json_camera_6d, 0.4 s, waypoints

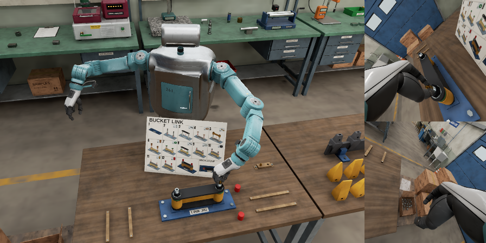R -555 -33 1393, -1 79 62, -44 55 -71, 26, tips 15 19 124, 15 75 125, 6 44 74. L 173 270 1209, -1 78 62, 94 -20 27, 3, tips 18 -34 124, 16 -60 125, 7 -45 63. Base. Camera 1118, 2 -79 -62
{"right": {"position": [-0.555, -0.033, 1.393], "rotation": [0.899, 0.282, -0.336, -0.439, 0.551, -0.710], "gripper": 0.026, "thumb": [0.015, 0.019, 0.124], "index": [0.015, 0.075, 0.125], "middle": [0.006, 0.044, 0.074]}, "left": {"position": [0.173, 0.270, 1.209], "rotation": [-0.334, -0.588, 0.737, 0.942, -0.198, 0.269], "gripper": 0.003, "thumb": [0.018, -0.034, 0.124], "index": [0.016, -0.060, 0.125], "middle": [0.007, -0.045, 0.063]}, "base": [0.000, 0.000, 0.000]}

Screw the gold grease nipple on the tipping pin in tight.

{"right": {"position": [-0.554, -0.033, 1.392], "rotation": [0.895, 0.288, -0.341, -0.446, 0.546, -0.709], "gripper": 0.026, "thumb": [0.015, 0.019, 0.124], "index": [0.015, 0.075, 0.125], "middle": [0.006, 0.044, 0.073]}, "left": {"position": [0.174, 0.270, 1.209], "rotation": [-0.841, -0.345, 0.416, 0.540, -0.517, 0.664], "gripper": 0.006, "thumb": [0.017, -0.032, 0.124], "index": [0.016, -0.062, 0.125], "middle": [0.007, -0.045, 0.064]}, "base": [0.000, 0.000, 0.000]}
